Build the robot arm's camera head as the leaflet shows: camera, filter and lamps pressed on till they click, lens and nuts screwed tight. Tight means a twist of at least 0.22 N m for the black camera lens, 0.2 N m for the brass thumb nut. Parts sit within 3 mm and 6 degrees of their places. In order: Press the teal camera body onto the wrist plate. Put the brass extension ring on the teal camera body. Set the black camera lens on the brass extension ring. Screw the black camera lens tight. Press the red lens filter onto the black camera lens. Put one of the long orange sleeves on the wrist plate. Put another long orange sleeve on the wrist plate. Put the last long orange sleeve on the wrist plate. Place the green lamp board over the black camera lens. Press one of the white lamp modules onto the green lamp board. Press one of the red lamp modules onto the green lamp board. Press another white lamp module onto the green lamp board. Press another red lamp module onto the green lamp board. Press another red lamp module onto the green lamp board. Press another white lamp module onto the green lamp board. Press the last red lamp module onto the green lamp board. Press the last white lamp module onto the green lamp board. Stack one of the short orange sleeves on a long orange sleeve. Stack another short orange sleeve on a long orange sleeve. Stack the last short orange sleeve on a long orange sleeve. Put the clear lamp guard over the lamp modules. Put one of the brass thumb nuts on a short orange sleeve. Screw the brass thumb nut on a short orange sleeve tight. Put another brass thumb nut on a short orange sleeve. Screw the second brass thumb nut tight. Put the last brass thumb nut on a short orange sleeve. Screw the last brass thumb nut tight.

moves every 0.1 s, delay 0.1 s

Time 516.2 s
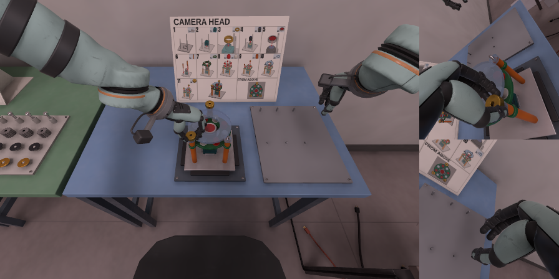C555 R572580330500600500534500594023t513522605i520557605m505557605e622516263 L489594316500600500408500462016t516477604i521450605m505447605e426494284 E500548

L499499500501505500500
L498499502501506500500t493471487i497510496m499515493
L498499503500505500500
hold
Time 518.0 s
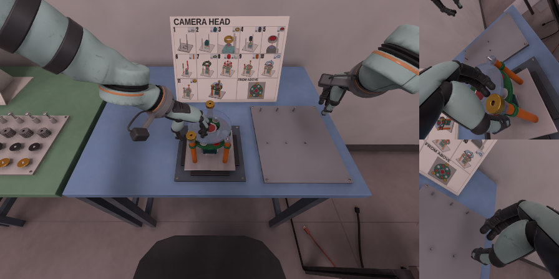C555 R572580329500600500534500594023t513522605i520557605m505557605e622516263 L489594316500600500405500469041t512488604i520433605m506436605e429493284 E500548

hold
Lt500499500
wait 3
L498498500
hold
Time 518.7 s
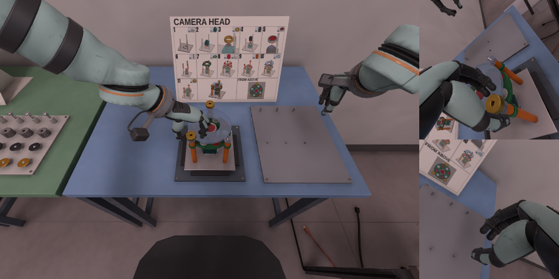C555 R572580330500600500534500594023t513522605i520557605m505557605e622516263 L489594316500600500405500469038t512486605i520435605m506435605e429493284 E500548

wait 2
Lt500495500i500505500m500504501
hold
Lt500495500i500505500m500505500
Lt500495500i500506500m500506500
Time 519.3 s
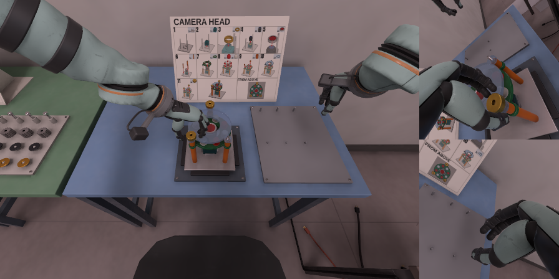C555 R572580330500600500534500594023t513522605i520557605m505557605e622516263 L489593316500600500405500469032t513483605i520439606m506438606e429493284 E500548

L499499499t500495500i500506500m500506500
Lt500495500i500506500m500505500
Lt500499500i500506500m500506500
Lt500499500i500501500m500501500
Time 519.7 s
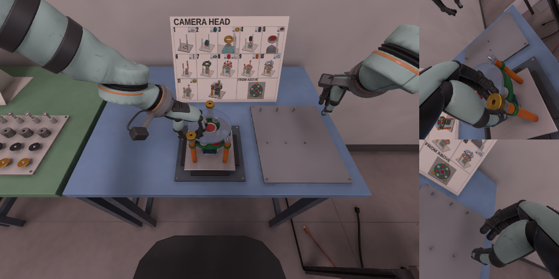C555 R572580330500600500534500594023t513522605i520557605m505557605e622516263 L489593316500600500405500469022t513479605i520445606m506444606e429493284 E500548

Lt501487496i499506497m500506497
Lt502474491i498511496m499511495
Lt504467485i498516494m499515493
Lt503468486
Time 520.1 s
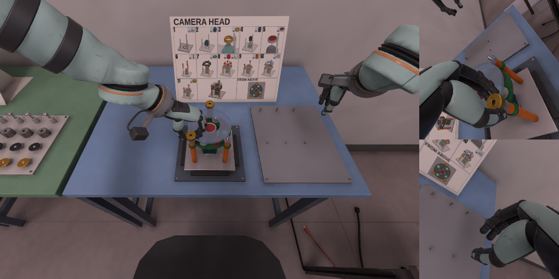C555 R572580330500600500534500594023t513522605i520557605m505557605e622516263 L489594316500600500405500469019t513478605i520446605m505446605e429493284 E500548

Li497517494
hold
hold
hold
L499499499500509500500
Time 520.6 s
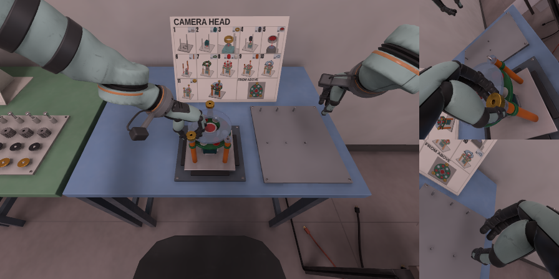C555 R572580330500600500534500594023t513522605i520557605m505557605e622516263 L489594316500600500405500469017t513477604i519446605m505447605e429493284 E500548

L499499498500516500500
L500499498500511500500
L500499498500504500500
hold
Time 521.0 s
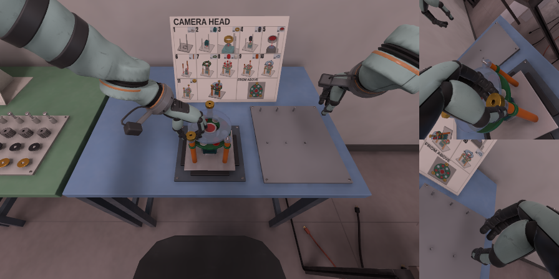C555 R572580329500600500534500594023t513522605i520557605m505557605e622516263 L489594316500600500401500483017t515477604i518446606m505447605e432492284 E500548

Lt499469486
L499499499500501500500
L499499499500505500500
L499499499500508501500
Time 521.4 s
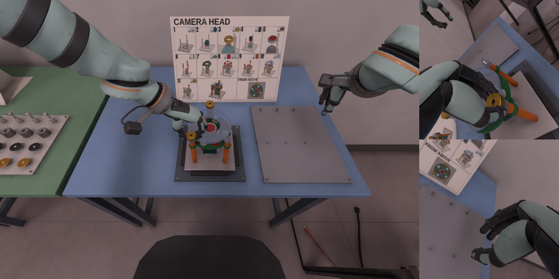C555 R572580329500600500534500594023t513522605i520557605m505557605e622516263 L489594316500600500401500485017t515477604i518446606m505447605e433492284 E500548

L499499499500506501500
L499499499500503500500
Lt497469486
hold
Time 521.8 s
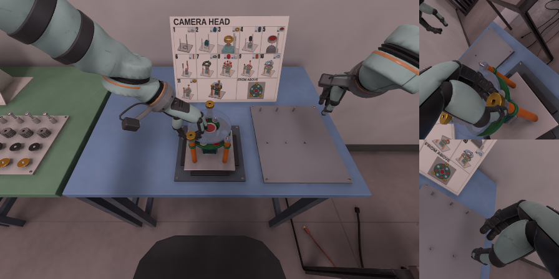C555 R572580329500600500534500594023t513522605i520557605m505557605e622516263 L489594316500600500400500492017t516477604i518446606m505447605e435492284 E500548

hold
Lt496469486
hold
hold
Lt495469486
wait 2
L499499499500506500500t494469486
L499499499500511500500e502505504
L499499499500509500500
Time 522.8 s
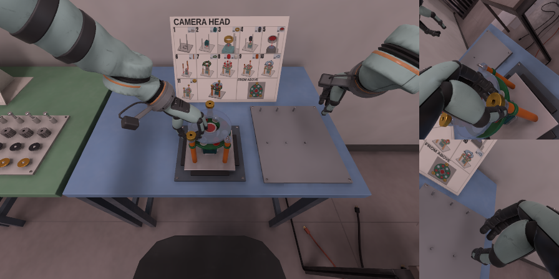C555 R572580329500600500534500594023t513522605i520557605m505557605e622516263 L489593317500600500400500498018t514477604i518446606m505447605e435492285 E500548

hold
L499499497
hold
L499499497500502500500t500471487i499519492m500512494
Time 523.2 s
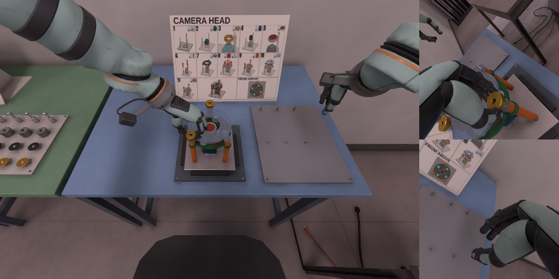C555 R572580329500600500534500594023t513522605i520557605m505557605e622516262 L489593316500600500400500503014t506474603i518445606m505448605e435493285 E500548

L498499496500507500500t513477490i499517493m500511494
L496499496500512500500t512487495i499517494m499511495
L494499496500509500500t512489496
L494499496t511488495m499512495
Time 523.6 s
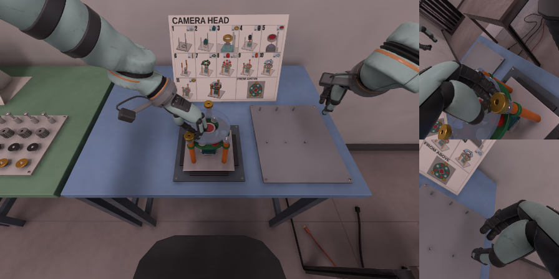C555 R571580329500600500534500594023t513522605i520557605m505557605e621516262 L489593316500600500401500514000t504457597i521449605m505452603e435493285 E500548

L495499496t512487494i496518493m500513494
Li495518493m500514494
L495499497t512486493i494518493m498514493
L495499500t512485493
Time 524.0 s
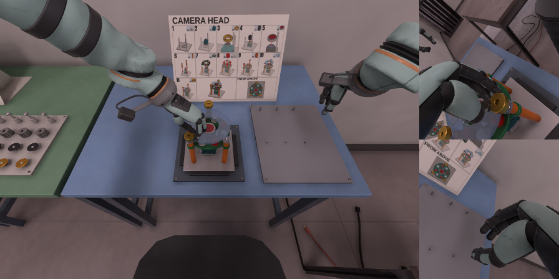C555 R571580329500600500534500594023t513522605i520557605m505557605e621516262 L489593316500600500401500515000t504457598i523450606m507453604e435493285 E500548

L496499503t511486493
L496500504t508497499i499510496m497508495
Lt505515505i501494500m498496499
L496500503t505529506i501485500m497484500
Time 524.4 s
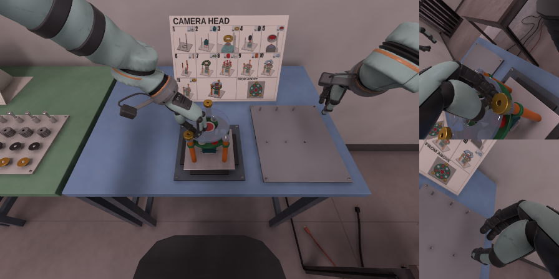C555 R571579329500600500534500594023t513522605i520557605m505557605e621516264 L489593318500600500401500515000t507455598i519452605m508452605e436494287 E500548

Lt505531507i501484500
Lt503535507i500487500m499488501
Lt505537505i500495500
Lt505538503
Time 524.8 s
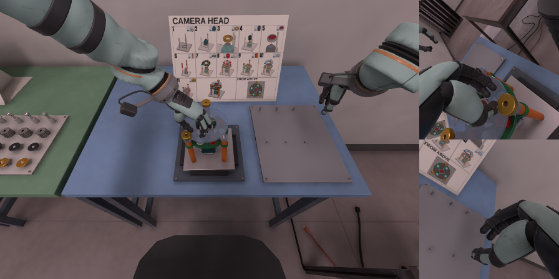C555 R571580329500600500534500594023t513522605i520557605m505557605e620516263 L489592318500600500401500515018t510467601i520435605m506436605e436494286 E500548

Lt507538501
Lt507535499
L496503498t506517499
L499498494t499491501
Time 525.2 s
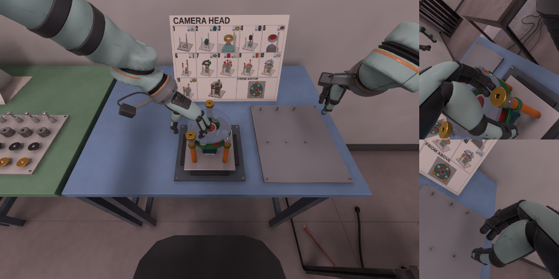C555 R572580329500600500534500594023t513522605i520557605m505557605e621516263 L489593318500600500401500515057t516504603i520435605m506435606e437494287 E500548

L500498491t497482502m499500500
L500498493t497483501
hold
Lt499496500
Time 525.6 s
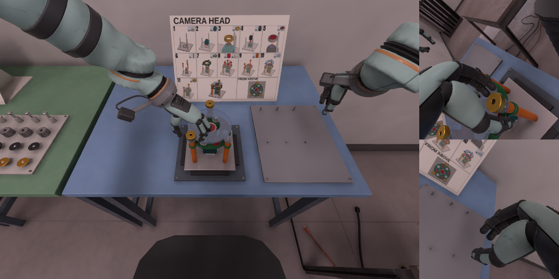C555 R572579329500600500534500594023t513522605i520557605m505557605e622516263 L489593316500600500401500515042t513489604i520435605m505435606e436494286 E500548

hold
L498499499
hold
R499497499 L499498498
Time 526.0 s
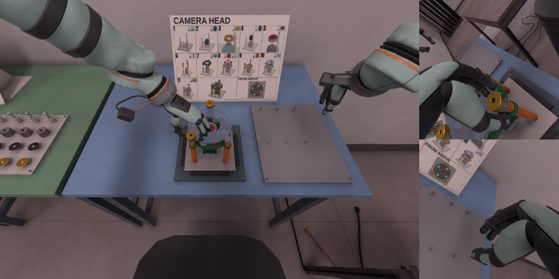C555 R572580329500600500534500594023t513522605i520557605m505557605e622516262 L489593316500600500401500515039t513487605i520435605m505435606e436494286 E500548

R495491501500499500500 L500492499
R488487505500497500500 L499487499
R474495514500494500500 L499484499e497494494
R462506522500492500500t500498500i500502500m500502500 L499485499500497500500e494494494
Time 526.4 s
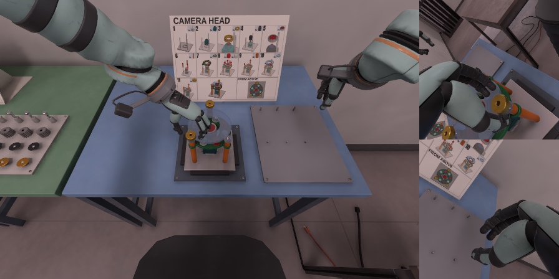C555 R568577332500600500531500595023t513522605i520557605m505557605e620515264 L489590316500600500401500515039t513487605i520435605m505435606e436492284 E500548

R455511526500491500500t500492500i500507500m500507500 L498491500500478499500
R454512527501490500500i500508500m500508500 L499497500500457499500
R455512526501490501500 L499498499500448500500
R456512525501491501500 L499498497500447500500
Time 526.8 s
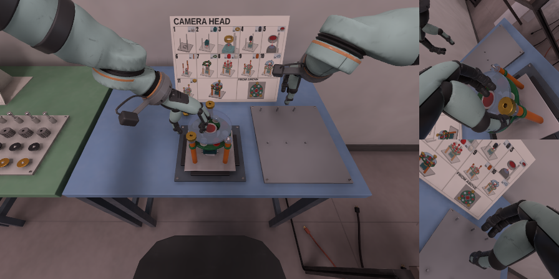C555 R550582343501600499517501598036t513515605i520564605m505564605e608514281 L489587316501600500404500472039t513487605i520435605m505435606e432489280 E500548

R456513525501490501500 L499499497500447500500
R455514526501490501500 L496499499500450501500
R455516524501490501500 L489497501501465501500
R456519521501490501500 L480496503501480500500
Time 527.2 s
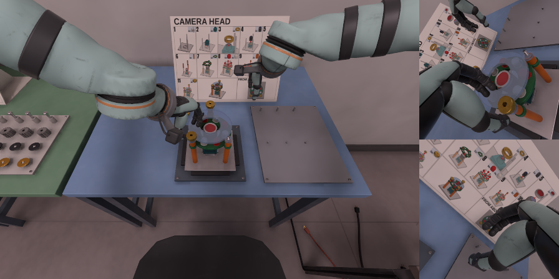C555 R530589355500600499503501600039t513514605i520565605m505565605e593518295 L488587316500600499449499414039t513487605i520435605m505435606e424492281 E500548

R456521518501490500500 L469494505501485500500e472506493
R454522515502490500500 L459493506500484500500e461512491
R454525513502491501500 L455494507500482500500e458516490
R456526512501491501500 L454494508500481501500e461517488
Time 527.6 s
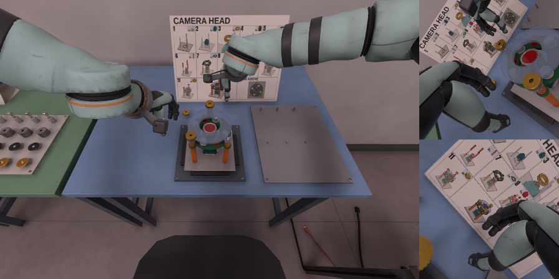C555 R510598362500600499488501599039t512514605i520565605m505565605e577527304 L473585319501600500473500404039t513487605i520435605m505435606e413494277 E500548

R457527512501490501500 L456494508500482501500e464517486
R457528511501490501500 L457494508500482501500e466518485
R458528511501490501500 L457493508500482501500e470518484
R459526511501491501500 L456494507500481501500e473519484
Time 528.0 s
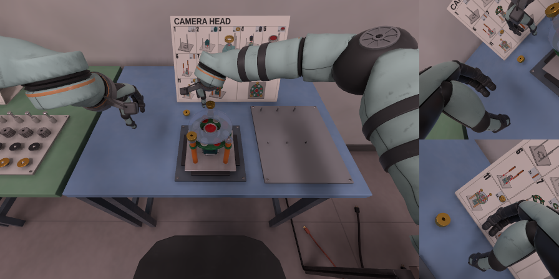C555 R491611368500600499474501597039t512514605i520565605m505565605e560539309 L453583323501600500501500400039t513487605i520435605m505435606e396502270 E500548

R466521509501493501500 L456493508500481501500e477516484
R476516505502494500500 L458493508500482501500e481516486
R488508502 L466494506500485502500
R498502500501499501500 L475495504500489502500
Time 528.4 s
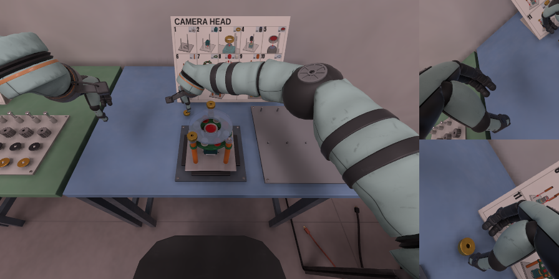C555 R478620371501600499464501593039t512514605i520565605m505565605e545552308 L435581326501600500528499404039t513487605i520435605m505435606e386510262 E500548

R502499499 L488496502501494501500
hold
hold
hold
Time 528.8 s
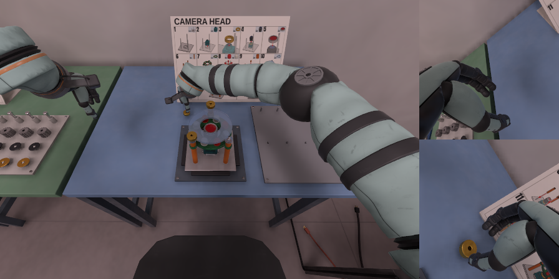C555 R477620372500600500464500593039t512514605i520565605m505565605e543553307 L429580327500600500535500406039t513487605i520435605m505435606e383511260 E500548

R501498499
hold
L502498499
L503498500
hold
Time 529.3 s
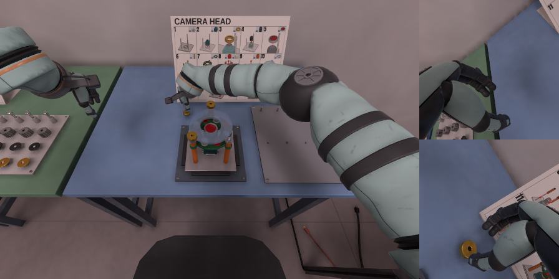C555 R477620372500600500464500593039t512514605i520565605m505565605e543553307 L430580327500600500535500406039t513487605i520435605m505435606e383511260 E500548

hold
hold
R501507497
R501516496
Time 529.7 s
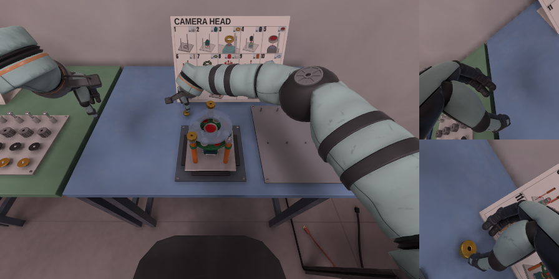C555 R477621372500600500464500593039t512514605i520565605m505565605e543553307 L430580328500600500535500406039t513487605i520435605m505435606e384511260 E500548

R501518497
R501514498
R501508498
R501501498
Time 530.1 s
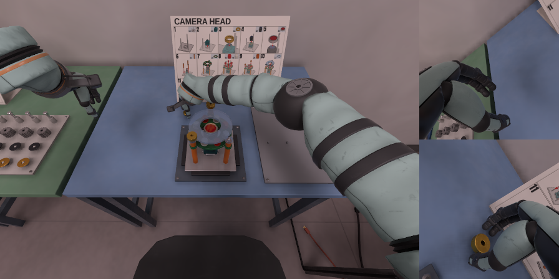C555 R478629371500600500464500593039t512514605i520565605m505565605e542558307 L430580328500600500535500406039t513487605i520435605m505435606e384511260 E500548

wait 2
Rt500504500i500497500m500497500
Rt500507500i500495500m500495500
Ri500495500
Rt500506500i500495500m500495500
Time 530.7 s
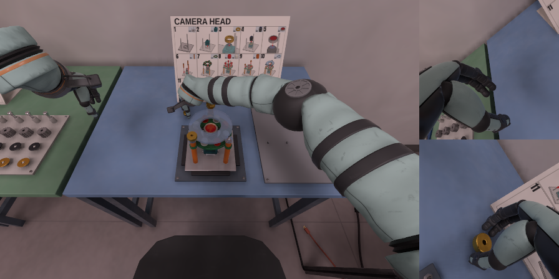C555 R477629371500600500464500593034t513517605i520563605m505563605e542559307 L430580328500600500535500406039t513487605i520435605m505435606e384511260 E500548

Rt500505500i500495500m500495500
Rt500505500i500494500m500495500
Rt500505500i500494500m500495500
Rt500502500i500499500m501500500
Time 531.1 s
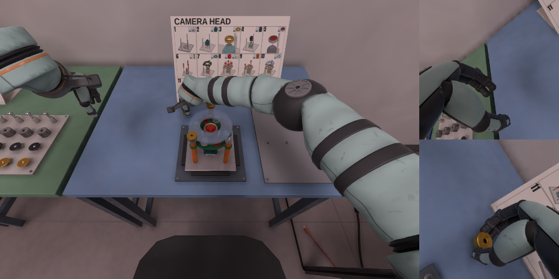C555 R477629371500600500464500593022t513523605i520557606m505558605e542559307 L430580328500600500535500406039t513487605i520435605m505435606e384511260 E500548

Rt500506498i500498499m500499499
Rt501511496i499496498m500497498
Rt501512496i499495498m500495498
hold
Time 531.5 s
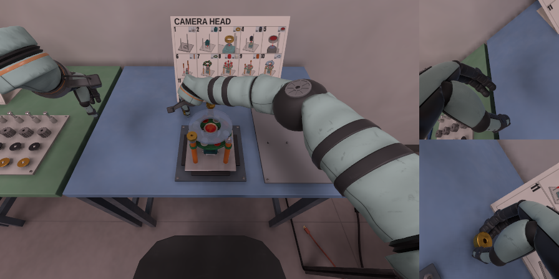C555 R477629371500600500464500593020t512524605i520556605m505557605e542558307 L430580328500600500535500406039t513487605i520435605m505435606e384511260 E500548

Ri499494499
Rm500494499
hold
hold
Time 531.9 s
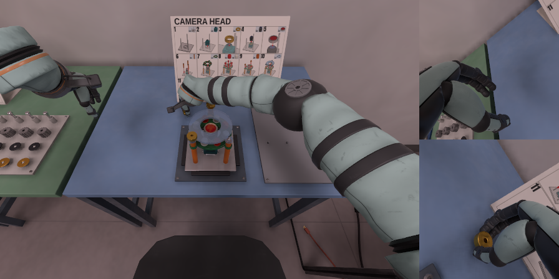C555 R477629371500600500464500593019t513525604i520556605m505557605e542559307 L430580328500600500535500406039t513487605i520435605m505435606e384511260 E500548

hold
R502498498
R503498498
hold
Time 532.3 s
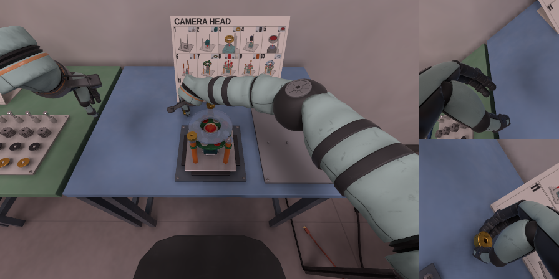C555 R478629371500600500464500593019t513525604i520556606m505557606e542558307 L430580328500600500535500406039t513487605i520435605m505435606e384511260 E500548

hold
hold
R501489499
R501477498
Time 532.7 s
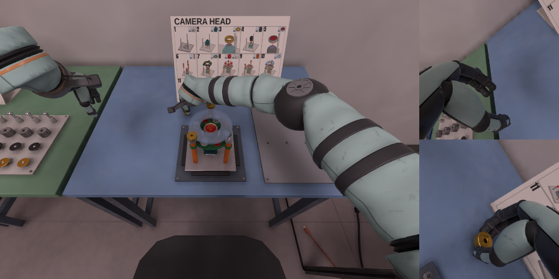C555 R478628371500600500464500593019t513525604i520556606m505557606e542558307 L430580328500600500535500406039t513487605i520435605m505435606e384511260 E500548

R503464496
R505455493
R511453483500498500500
R518456473500495499500
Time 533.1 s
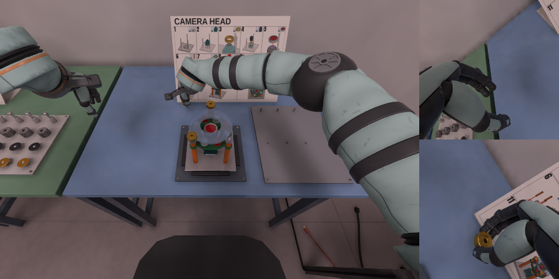C555 R479613369500600501464499593019t513525604i520556606m505557606e547548308 L430580328500600500535500406039t513487605i520435605m505435606e384511260 E500548

R522459467499493499500
R523460465499493500500
R523461465499494500500t502510497m499494497
R523462465499494500500
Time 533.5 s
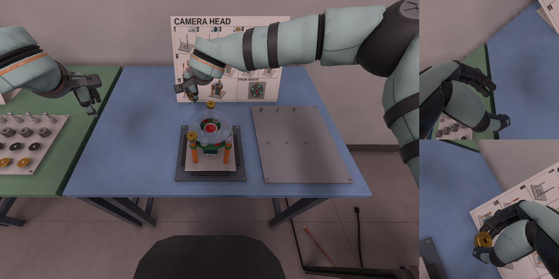C555 R488595355500600501455499589019t513525604i520556606m505557606e563530307 L430580328500600500535500406039t513487605i520435605m505435606e383511260 E500548

R524465463499493500500
R526470460498492499500
R528481457498492499500
R530493455499493500500
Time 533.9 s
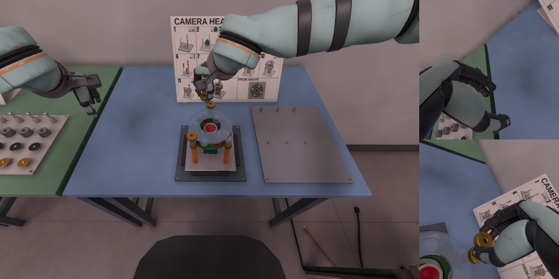C555 R499582339500600501446499584019t514524604i520556605m504556605e579518301 L430580328500600500535500406039t513487605i520435605m505435606e383511260 E500548

R530506455499493500500
R528515457499493499500
R523516465499495499500 L501498499
R517513474499496500500
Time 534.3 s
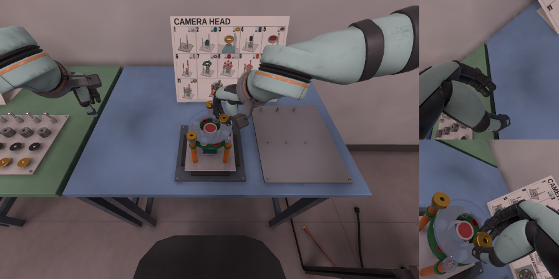C555 R511585321500600502438499578019t514524604i520556605m504556605e594517294 L430580328500600500535500406039t513487605i520435605m505435606e383511260 E500548

R509507485
hold
R500499498499500499500t500510498m501496499
hold
